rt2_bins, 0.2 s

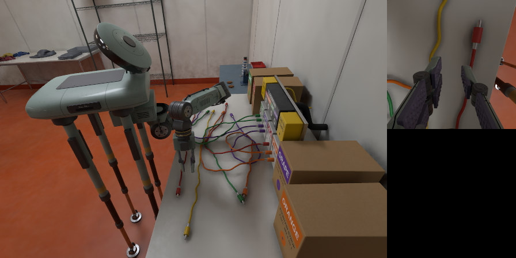R 330 -318 89, -2 -21 -98, -99 11 -1, 27. Base. Camera 302 -917 682, 9 82 -56, 98 -16 -8

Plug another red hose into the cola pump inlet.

0 105 109 124 128 128 112 197 128 128 128
